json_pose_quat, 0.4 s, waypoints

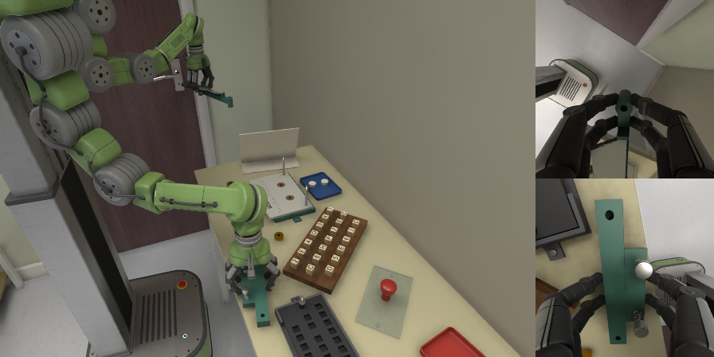R 396 -405 822, 0 0 -100, -99 13 0, 58, tips 18 -37 146, 18 37 147, -18 37 146, -18 -37 146. L 377 489 1009, 0 0 -100, 83 56 0, 11, tips 19 13 145, 18 -14 145, -18 -14 145, -18 13 146. Base. Camera 324 -962 1514, 18 81 -57, 97 -24 -4
{"right": {"position": [0.396, -0.405, 0.822], "rotation": [0.001, 0.660, -0.751, 0.000], "gripper": 0.058, "thumb": [0.018, -0.037, 0.146], "index": [0.018, 0.037, 0.147], "middle": [-0.018, 0.037, 0.146], "ring": [-0.018, -0.037, 0.146]}, "left": {"position": [0.377, 0.489, 1.009], "rotation": [0.001, -0.470, -0.882, 0.001], "gripper": 0.011, "thumb": [0.019, 0.013, 0.145], "index": [0.018, -0.014, 0.145], "middle": [-0.018, -0.014, 0.145], "ring": [-0.018, 0.013, 0.146]}, "base": [0.000, 0.000, 0.000]}

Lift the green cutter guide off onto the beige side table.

{"right": {"position": [0.396, -0.405, 0.857], "gripper": 0.075, "thumb": [0.018, -0.046, 0.146], "index": [0.018, 0.046, 0.147], "middle": [-0.018, 0.046, 0.146], "ring": [-0.018, -0.046, 0.146]}, "left": {"position": [0.377, 0.489, 1.010], "rotation": [-0.001, -0.470, -0.883, 0.005], "gripper": 0.000, "thumb": [0.018, -0.016, 0.128], "index": [0.019, 0.030, 0.114], "middle": [-0.017, 0.031, 0.111], "ring": [-0.017, -0.032, 0.111]}}
